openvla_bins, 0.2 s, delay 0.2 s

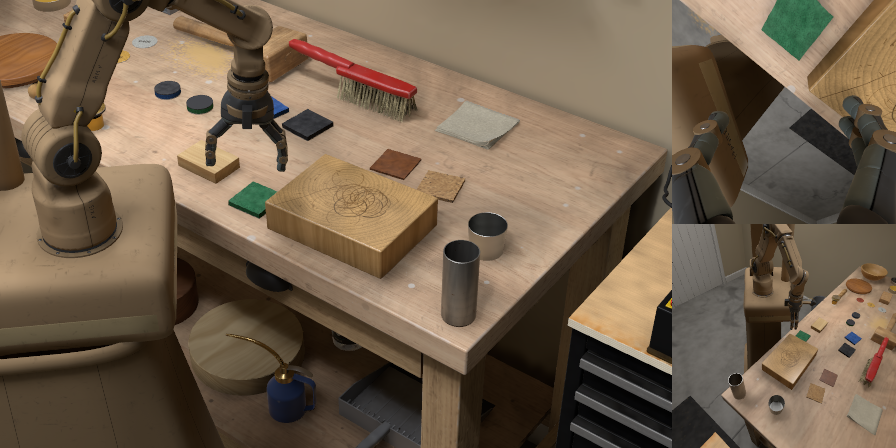R -137 -98 1705, -7 78 63, 100 2 9, 92, tips 0 -53 122, 10 53 123, -10 53 123. Camera 1986, -3 -78 -62

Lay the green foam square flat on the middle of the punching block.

130 132 149 147 86 99 221 128 128 128 128 128 128 128 128 128
